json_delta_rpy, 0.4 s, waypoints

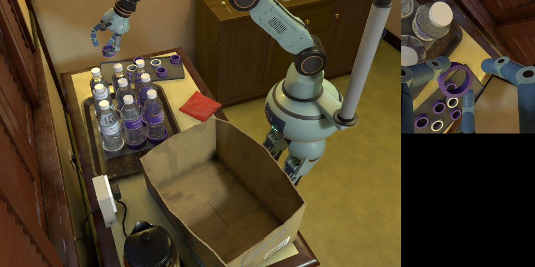R 693 -265 271, 50 -18 -85, 12 -95 27, 47, tips 0 -33 146, 24 14 146, -30 17 146. Base. Camera 847 907 1021, -28 -62 -73, -91 41 0

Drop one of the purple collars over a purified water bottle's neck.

{"arm": {"position": {"x": -18.5, "y": 90.7, "z": 18.3}, "rotation": {"roll": 0.8, "pitch": 0.3, "yaw": 6.6}, "grip": 0.32, "thumb": {"thumb_x": 0.0, "thumb_y": 1.9, "thumb_z": -0.5}, "index": {"index_x": 0.7, "index_y": 0.1, "index_z": -0.4}, "middle": {"middle_x": 2.0, "middle_y": -2.3, "middle_z": -0.5}}, "base": {"forward": 0.1, "left": 0.1, "turn_left": 0.0}}
